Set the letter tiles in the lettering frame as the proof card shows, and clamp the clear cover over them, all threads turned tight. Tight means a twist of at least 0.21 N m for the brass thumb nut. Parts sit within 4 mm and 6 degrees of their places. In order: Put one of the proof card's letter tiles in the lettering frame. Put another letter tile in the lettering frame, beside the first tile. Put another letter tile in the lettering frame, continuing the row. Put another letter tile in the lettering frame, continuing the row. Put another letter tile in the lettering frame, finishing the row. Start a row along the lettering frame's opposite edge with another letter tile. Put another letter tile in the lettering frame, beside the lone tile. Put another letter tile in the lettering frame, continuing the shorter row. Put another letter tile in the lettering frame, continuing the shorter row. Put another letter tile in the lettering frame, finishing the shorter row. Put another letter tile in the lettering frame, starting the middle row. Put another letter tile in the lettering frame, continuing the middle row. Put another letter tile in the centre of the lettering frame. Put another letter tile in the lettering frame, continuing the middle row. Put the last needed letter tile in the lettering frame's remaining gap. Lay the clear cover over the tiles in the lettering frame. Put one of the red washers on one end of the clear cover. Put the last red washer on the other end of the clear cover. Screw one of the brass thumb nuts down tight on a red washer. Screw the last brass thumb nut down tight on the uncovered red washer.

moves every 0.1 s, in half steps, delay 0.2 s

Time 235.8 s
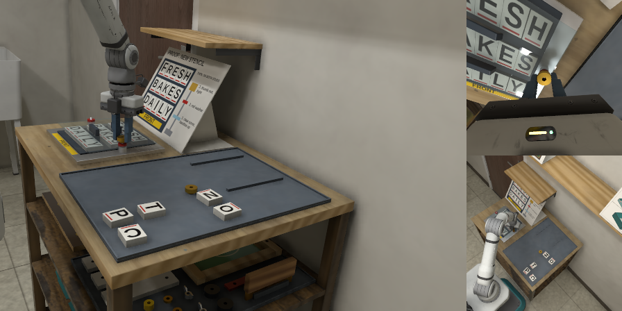C520 R431595522500600499588500453027e410467464

R503500503501618498500
R503500503501618498500
R503500503501620498500
R504500501501620498500
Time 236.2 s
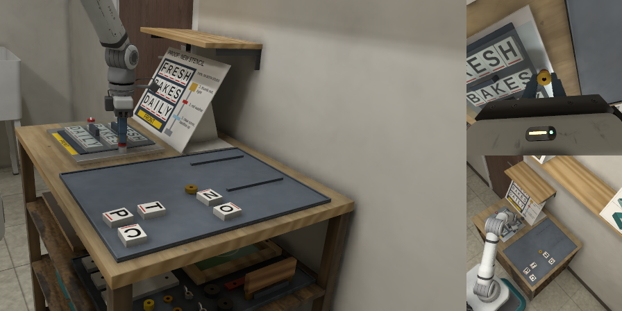C520 R431595522500600500524500403027e410467464

R504500501500618500500
R504500501500618500500
R503500500501618498500
R503500500498614499500
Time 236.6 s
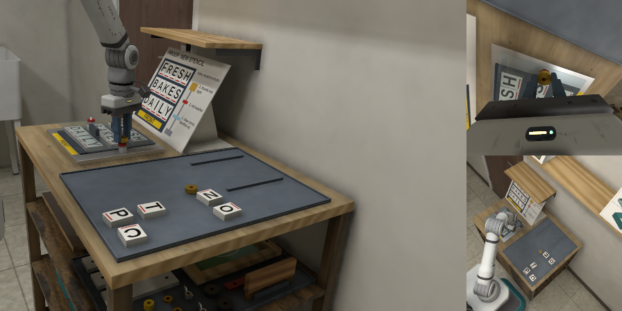C520 R431595523499600500443500418027e410467464

R503500500500592500500
R501500498500566500500
R501500498500536500500
hold
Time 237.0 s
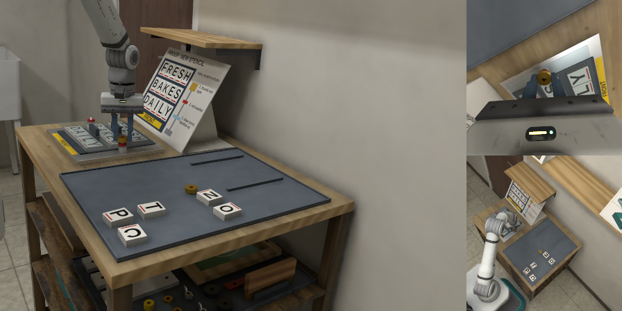C520 R431595523500600500402500481027e410467464

hold
hold
R501500498498498499511
hold
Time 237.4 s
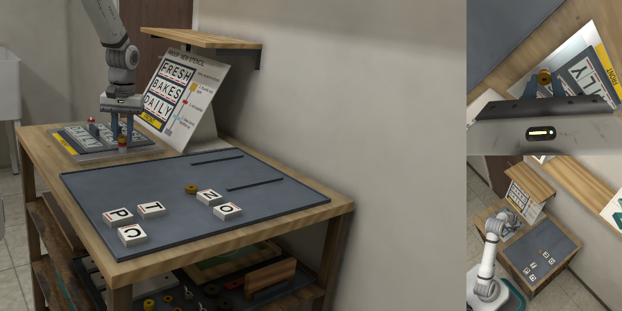C520 R431595523500600500400500497027e410467464

R501500498500500500500
hold
hold
hold
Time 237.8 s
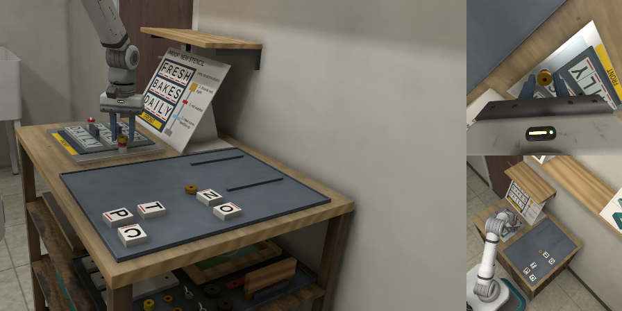C520 R431595523500600500400500497038e410467464

R500500500500484500500
R500500500500458500500
R500500500500428500500
R500498500500402500500
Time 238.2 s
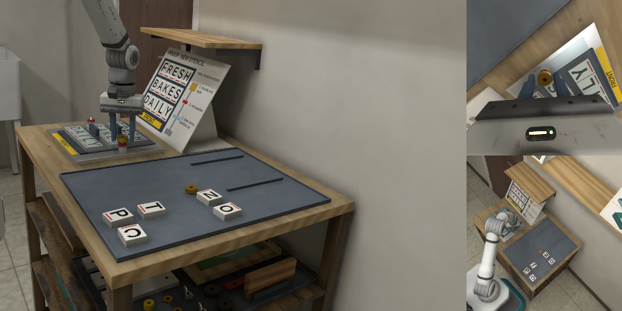C520 R431595523500600500401500489038e410467464

R500498500500386500500
R500500500500382500500
R500500500500382500500
R500500500500382500500
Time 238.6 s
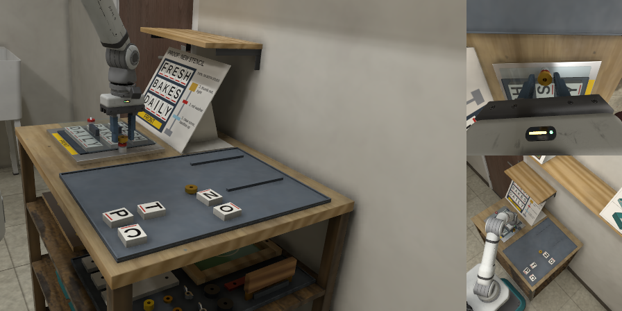C520 R431595523500600500432500427038e410467464

R498498499500382500500
R498500499500382500500
R500500500500382500500
R500500500500382500500
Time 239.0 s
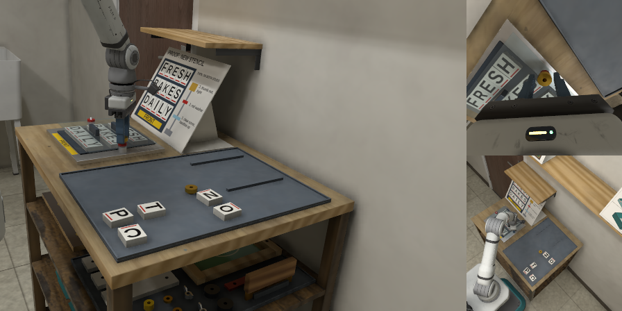C520 R431595523500600500509500400038e410467464

R500500500500382500500
R500500500500382500500
R500500500500382500500
R500498500500382500500
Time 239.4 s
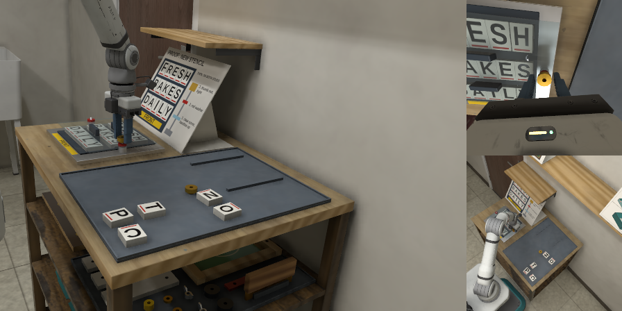C520 R431595523500600500580500440038e410467464

R500498500500382500500
R500500500500382500500
R500500500500382500500
R500500500501382498500
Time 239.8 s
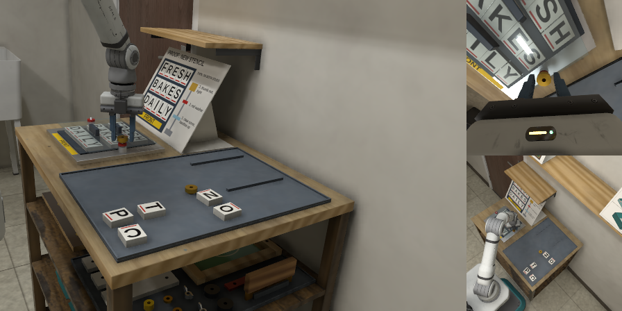C520 R431595523500600500598500520038e410467464

R500498500501382498500
R498500499500382500500
R500500500498382499500
R500500500500382500500
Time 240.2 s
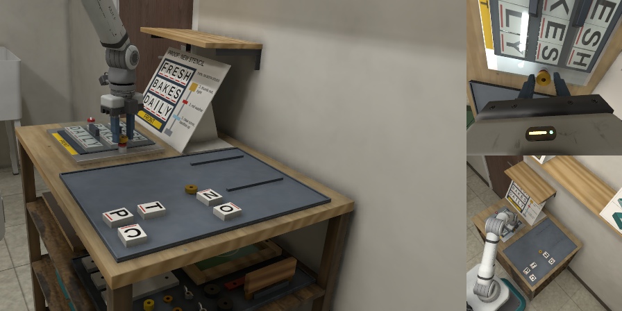C520 R431595523500600500551500586038e410467464

R500500500500380500500
R501500498500382500500
R500500500500396500500
R498498499500420500500
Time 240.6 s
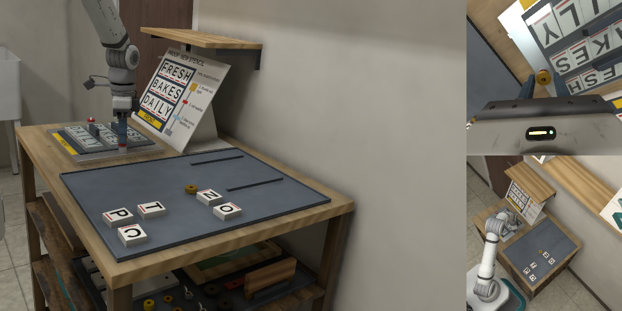C520 R431595523500600500469500595038e410467464

R498498499500450500500
R500500500500478500500
R500500500500494500480
hold
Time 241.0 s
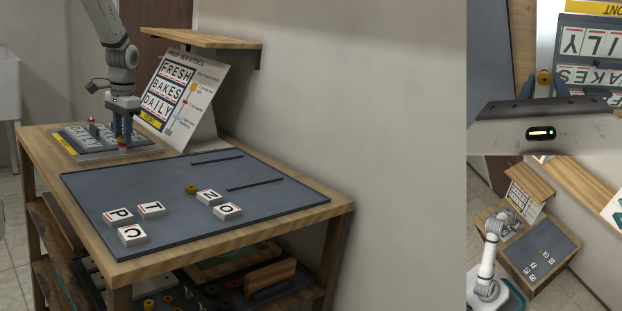C520 R431595523500600500427500568038e410467464

hold
hold
hold
hold
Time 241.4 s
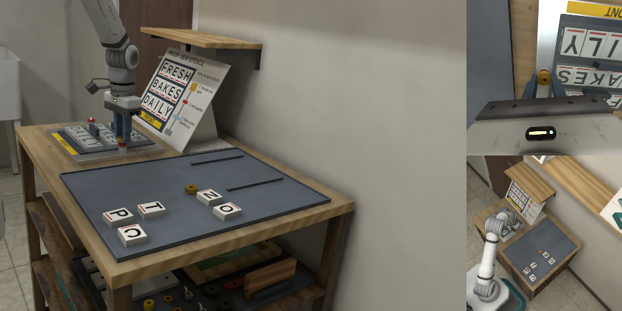C520 R431595523500600500426500568028e410467464

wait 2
R500500500500528500500
R500500500500560500500
R500500500500590500500
R500500500500606500500
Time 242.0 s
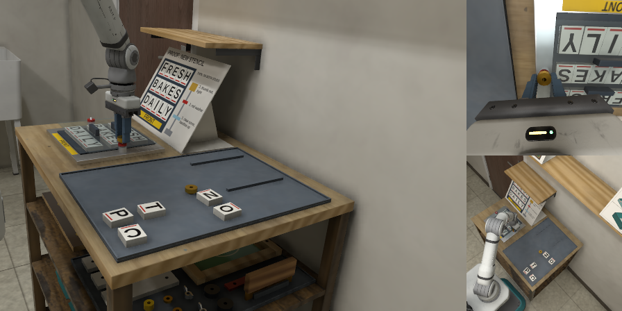C520 R431595523500600500436500576027e410467464

R500500500500616500500
R500500500501618498500
R499500502501618498500
R499500502500618500500
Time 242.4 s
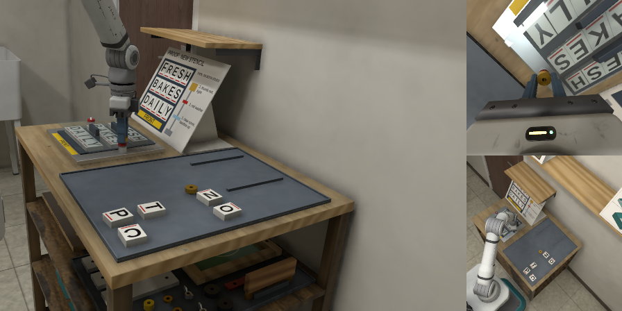C520 R431595522500600500506500600027e410467464

R500500503500618500500
R500500503500618500500
R500500503502618501500
R500500503501620498500
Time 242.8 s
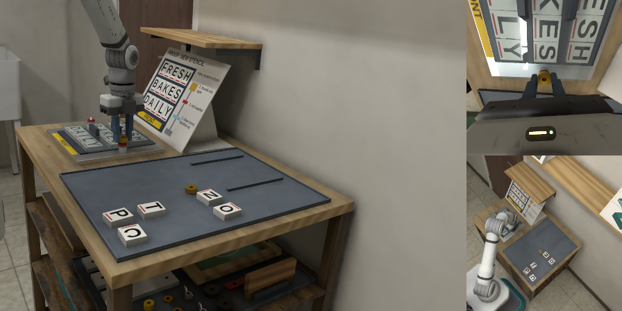C520 R431595522500600500578500563027e410467464

R500500503500620500500
R500500503502618501500
R500500503501618498500
R500500503501618498500
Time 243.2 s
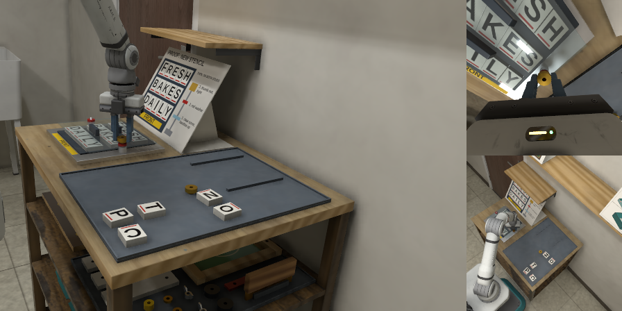C520 R431595522500600499598500483027e410467464

R502500501501618498500
R502500501501618498500
R502500501501618498500
R502500501500618500500
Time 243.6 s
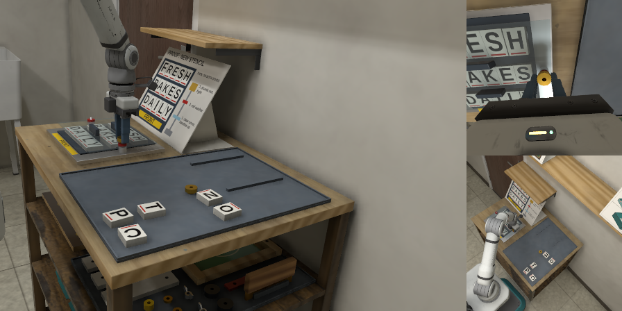C520 R431595522500600500553500415027e410467464

R502500501500618500500
R502500501501620498500
R502500501501620498500
R502500501501618498500
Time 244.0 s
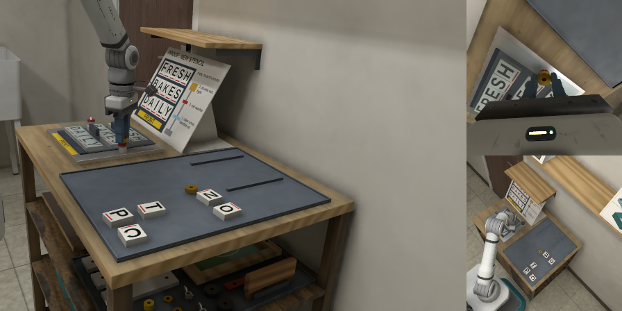C520 R431595522500600500472500404027e410467464

R502500501500618500500
R502500501500614500500
R502500501501592498500
R502500501501566498500
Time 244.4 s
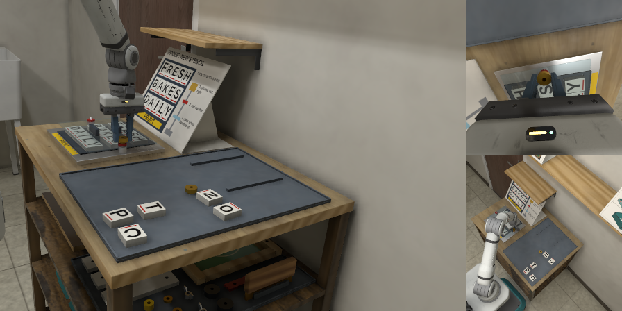C520 R431595523500600500410500457027e410467464

R502500501500536500500
hold
hold
R502500501501498498511
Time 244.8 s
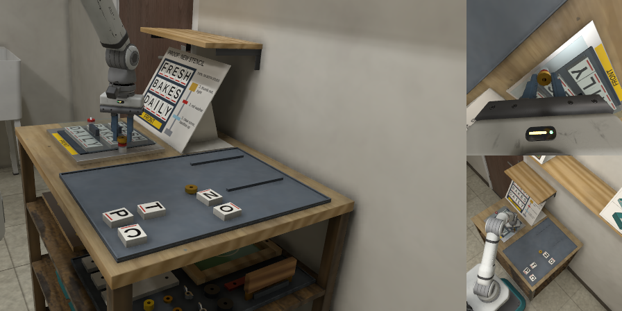C520 R431595523500600500400500497027e410467464

hold
hold
hold
R498500499500494500500
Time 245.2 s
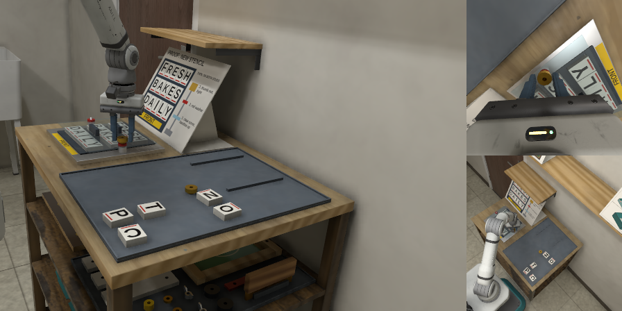C520 R431595523500600500400500496038e410467464

R498500499500472500500
R498500499500444500500
R500500500500414500500
R500500500500392500500
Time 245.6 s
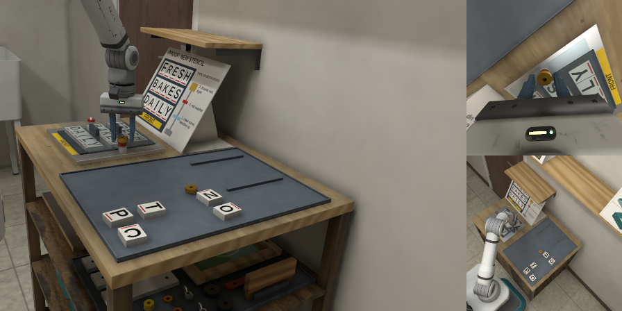C520 R431595523500600500401500483038e410467464

R501500498498384499500
R501498498498382499500
R498498499500382500500
R500500500500382500500
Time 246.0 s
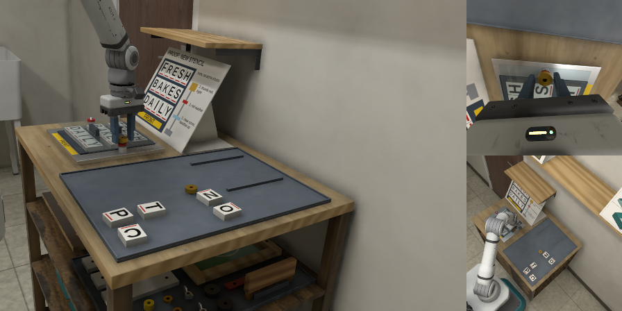C520 R431596523500600500439500420038e410467464

R500500500500382500500
R500500500500382500500
R500500500500382500500
R500500500498382499500
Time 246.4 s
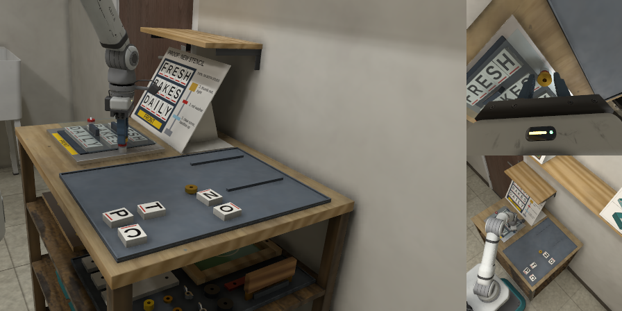C520 R431595523500600500519500402038e410467464

R500500500498382499500
R498498499500382500500
R498498499500382500500
R500500500500382500500
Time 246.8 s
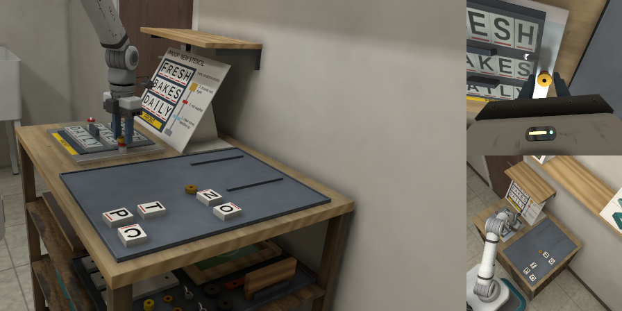C520 R431596523500600500586500449038e410467464

R500500500498382499500
R500500500498382499500
R500498500500382500500
R500500500500382500500
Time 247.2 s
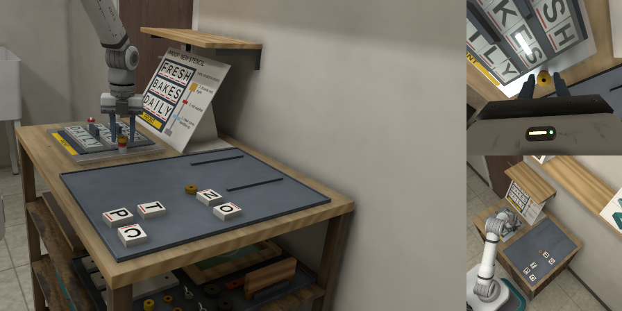C520 R431595523500600500595500530038e410467464

R500500500500382500500
R500500500500380500500
R500500500500380500500
R500500500500382500500
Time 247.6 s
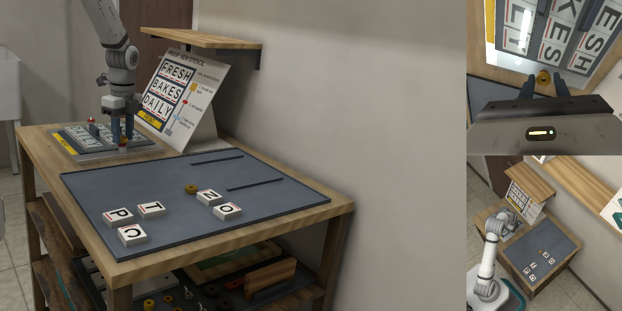C520 R431595523500600500541500591038e410467464

R500500500500382500500
R500498500500386500500
R500498500500408500500
R500500500500436500500
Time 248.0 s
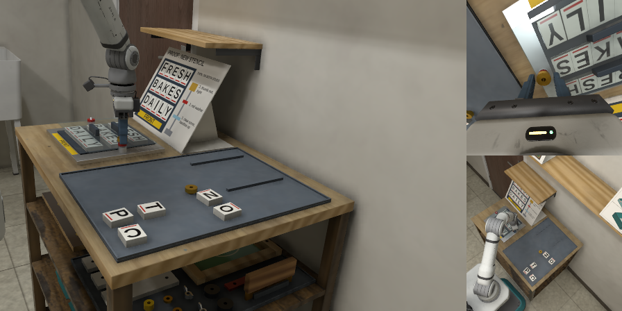C520 R431596523500600500459500591038e410467464

R498500499500466500500
R500500500500488500480
hold
R500500500
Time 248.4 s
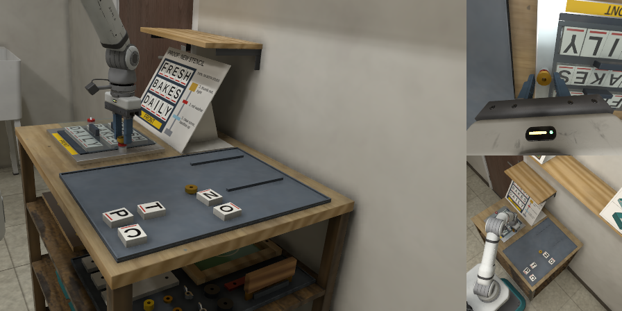C520 R431595523500600500427500568038e410467464

hold
hold
hold
hold
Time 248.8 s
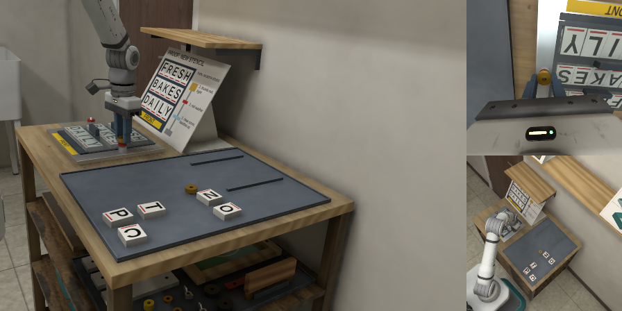C520 R431595523500600500427500568027e410467464

hold
R498500499500528500500
R498500499500558500500
R498500499500588500500
R498500499500608500500
R497500500500618500500
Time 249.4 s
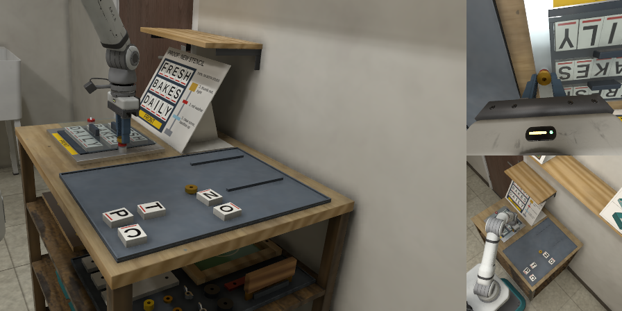C520 R432595523500600500447500585027e410467464

R497500500500618500500
R499500502500618500500
R499500502500620500500
R497500503500620500500
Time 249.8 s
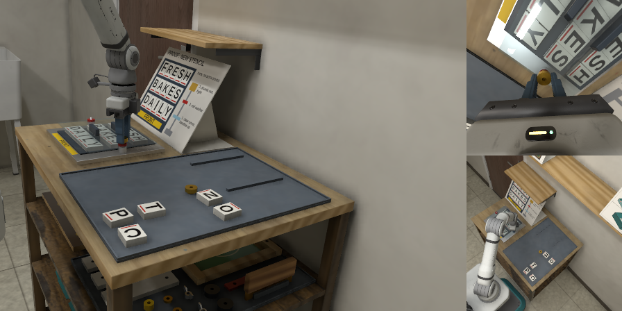C520 R432596522500600500525500597027e410467464

R497500503500620500500
R499500504500620500500
R499500504500620500500
R499500504500620500500
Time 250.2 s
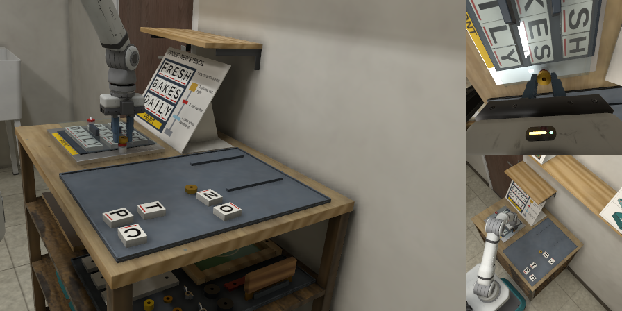C520 R431596522500600500589500545027e410467464

R501500506501620498500
R502500504501620498500
R502500504501620498500
R502500504501620498500
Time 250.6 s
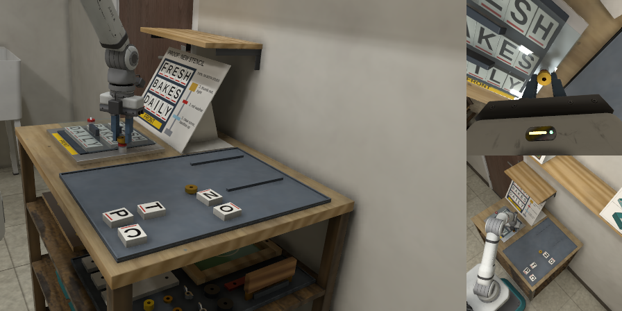C520 R431596522500600500593500463027e410467464

R503500503501618498500
R503500503501618498500
R503500503501620498500
R503500503501620498500
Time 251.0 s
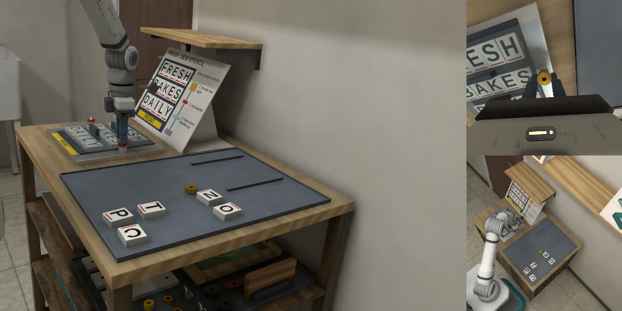C520 R431596522500600500535500406027e410467464

R504500501501620498500
R504500501501620498500
R504500501500620500500
R503500500500620500500
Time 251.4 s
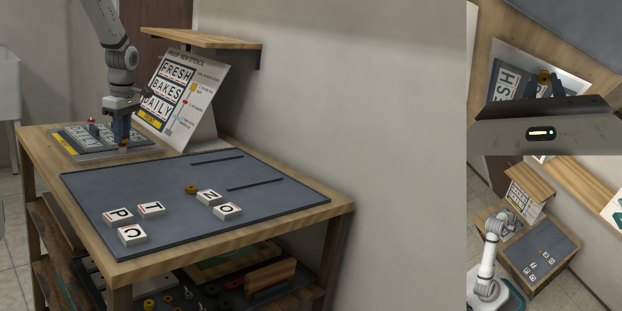C520 R431596523500600500453500412027e410467464

R503500500500616500500
R503500500500594500500
R501500498500566500500
R501500498500534500500
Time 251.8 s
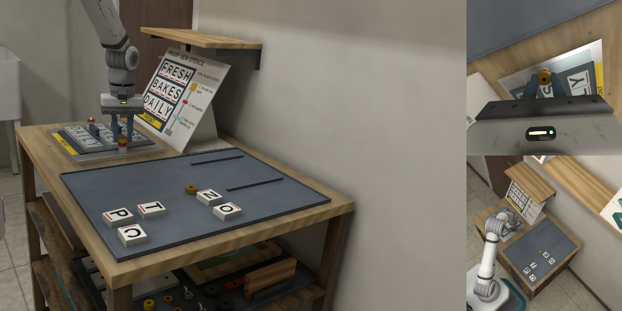C520 R431596523500600500403500474027e410467464

R501500498500512500500
hold
hold
R501500498500500500511
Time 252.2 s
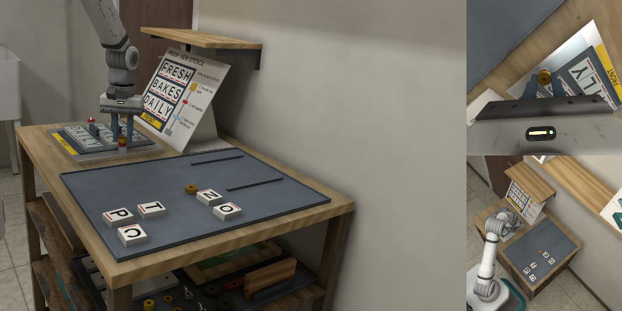C520 R431596523500600500400500496027e410467464

hold
hold
hold
hold
hold
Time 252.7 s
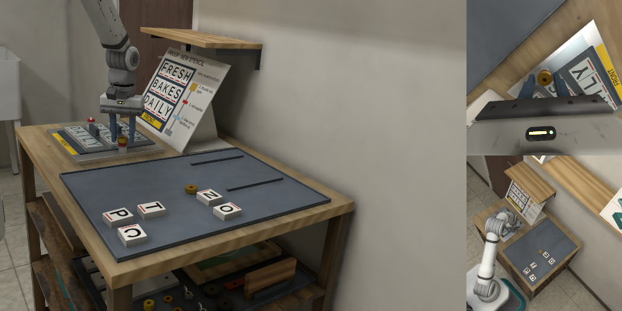C520 R431596523500600500400500496038e410467464

R500500500500484500500
R500500500500458500500
R500500500500426500500
R500498500500400500500
R500498500500386500500
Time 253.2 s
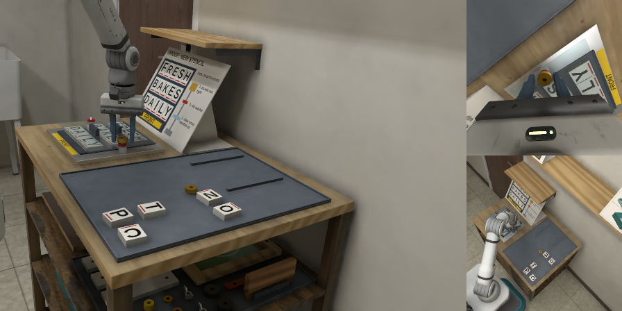C520 R431596523500600500401500483038e410467465

R500498500501382498500
R498500499500380500500
R498500499500380500500
R500500500500380500500
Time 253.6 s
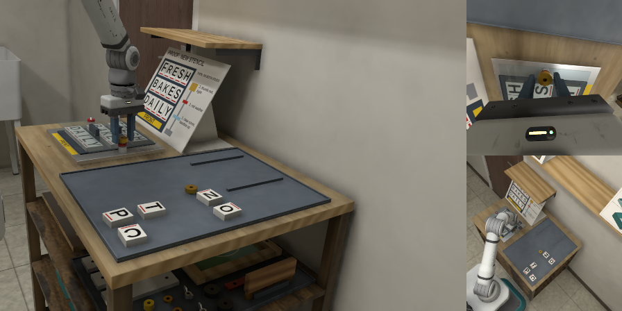C520 R431596523500600500440500420038e410467464

R500500500500380500500
R500500500500380500500
R500500500500382500500
R500500500500382500500
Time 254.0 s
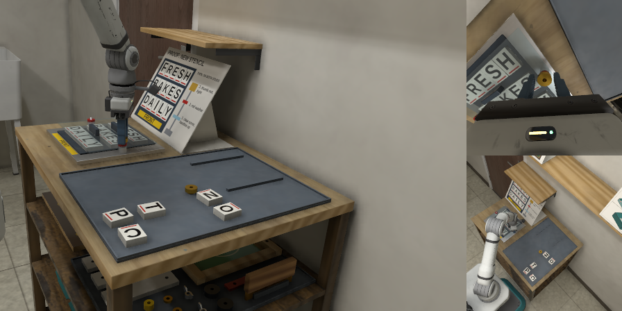C520 R431596523500600500521500402038e410467464

R500498500500380500500
R500500500500380500500
R500500500501380498500
R500500500501380498500
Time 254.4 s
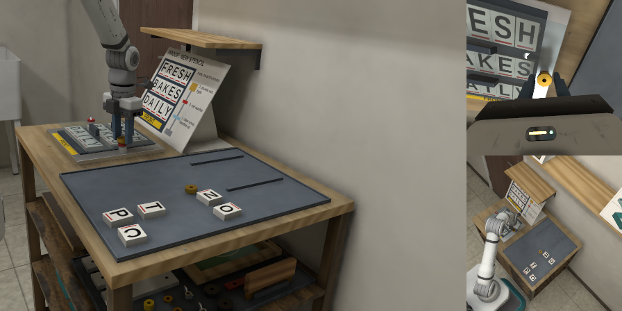C520 R431596523499600500588501452038e410467464

R498498499498380499500
R500498500498380499500
R500500500500380500500
R501500498500382500500
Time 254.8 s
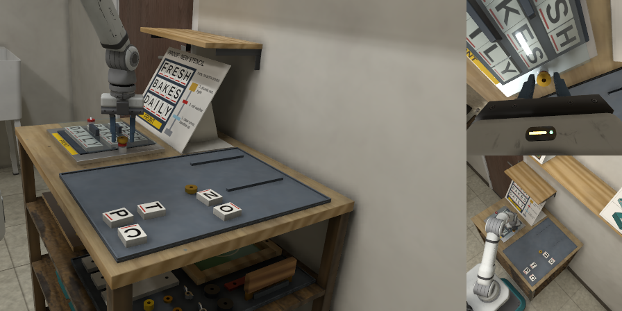C520 R431596523500600500594500534038e410467464

R501500498500382500500
R500500500500394500500
R500500500500418500500
R498500499500450500500
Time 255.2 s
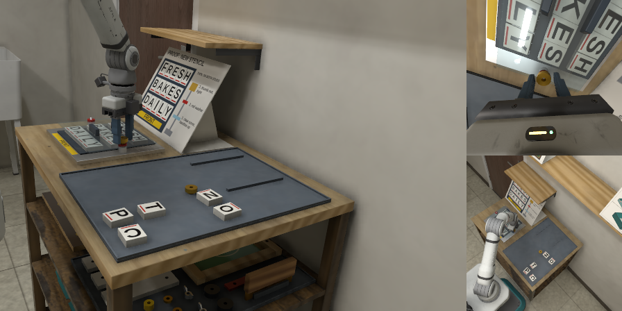C520 R431596523500600500536500593038e410467464

R498500499500478500500
R500498500500494500480
hold
hold
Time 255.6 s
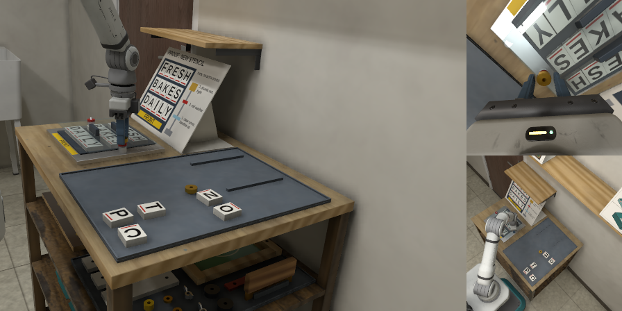C520 R431596523500600500496500600038e410467465

hold
R499500502
hold
hold
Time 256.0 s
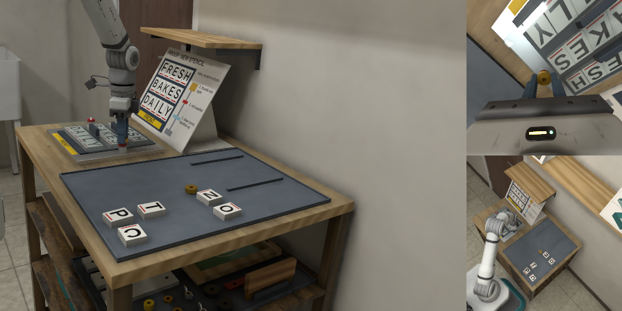C520 R431596522500600500496500600027e410467464

hold
R499500502501528498500
R499500502501556498500
R499500502500584500500
R499500502502602501500
R499500502502612501500
